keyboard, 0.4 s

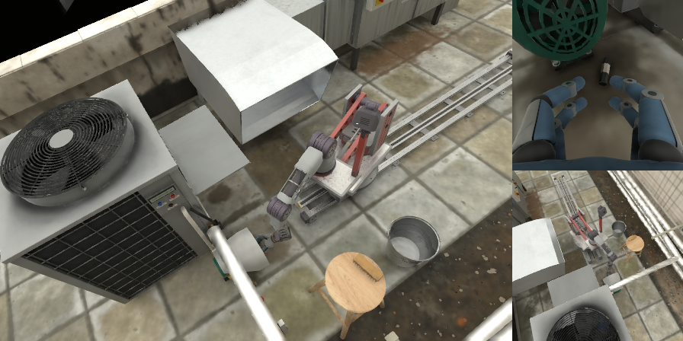R -261 1960 708, -79 61 -7, -9 0 100, 36, tips 19 -26 146, 18 26 147, -18 26 147, -18 -26 147. Base. Camera 2033, -11 82 56, 99 14 0

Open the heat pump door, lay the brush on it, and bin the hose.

> a28 f15 w5
